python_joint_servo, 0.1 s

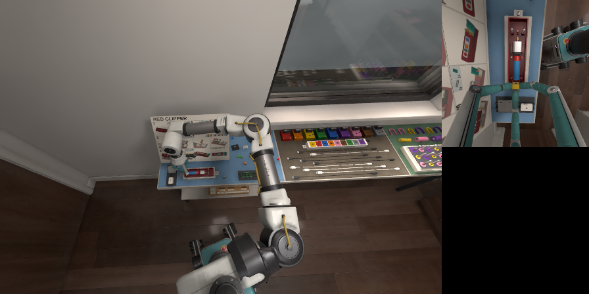R joints 106 20 -111 86 -78 74 111, 538 13 69, 0 0 -100, -67 74 0, 13, tips 0 -14 200, 12 8 200, -9 5 198. Torso joints 304. Base. Head -22 60. Camera 103 -30 1009, 46 -19 -87, -38 -92 0
arm.servo_j([1.850, 0.347, -1.942, 1.509, -1.355, 1.295, 1.932])
arm.gripper.move(0.013)
arm.move_thumb(0.000, -0.014, 0.200)
arm.move_index(0.012, 0.008, 0.200)
arm.move_middle(-0.009, 0.005, 0.198)
torso.move(0.304)
base.move(0.000, 0.000, 0.000)
head.move(-0.392, 1.049)

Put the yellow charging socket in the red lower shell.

arm.servo_j([1.822, 0.334, -1.954, 1.499, -1.377, 1.266, 1.958])
arm.gripper.move(0.000)
arm.move_thumb(0.000, -0.009, 0.198)
arm.move_index(0.008, 0.002, 0.198)
